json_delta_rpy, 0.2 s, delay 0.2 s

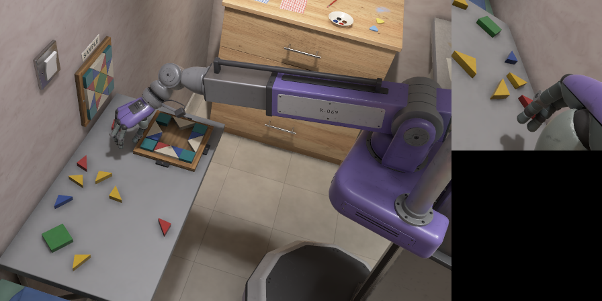R 704 290 63, 13 13 -98, 38 91 17, 33, tips 15 24 122, 23 72 123, 6 72 123, -8 31 79, -18 32 70. Base. Camera 68 1003 1071, 29 -62 -73, -84 -53 12

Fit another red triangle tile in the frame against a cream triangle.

{"arm": {"position": {"x": 14.3, "y": 18.9, "z": -0.6}, "rotation": {"roll": -0.9, "pitch": 0.1, "yaw": -4.7}, "grip": 0.36}}
